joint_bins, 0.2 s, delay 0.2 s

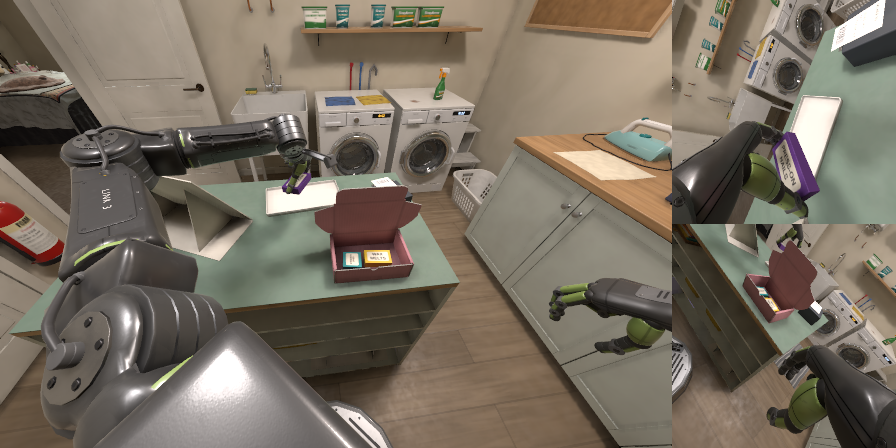R joints 54 49 -37 104 87 -85 -25, 466 -195 1017, -1 -1 -100, 38 93 -2, 49, tips 15 15 125, 24 79 125, 6 79 125, -10 40 66, -22 39 59. L joints 117 76 -118 103 55 -75 47, 485 505 1035, -12 32 -94, -93 -36 -1, 92, tips 15 7 125, 24 -101 126, 7 -100 125, -10 -43 57, -22 -42 51. Torso joints 445. Base. Head 37 44. Camera 88 51 1418, 57 43 -70, 60 -80 0

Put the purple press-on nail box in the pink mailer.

128 128 128 128 128 128 128 132 128 128 128 128 128 128 128 128 128 128 128 128 128 128 128 135 126 140 148 139 118 120 205 128 128 128 128 128 128 128 128 128 128 128 128 128 128 128 128 128 128 128 128 128
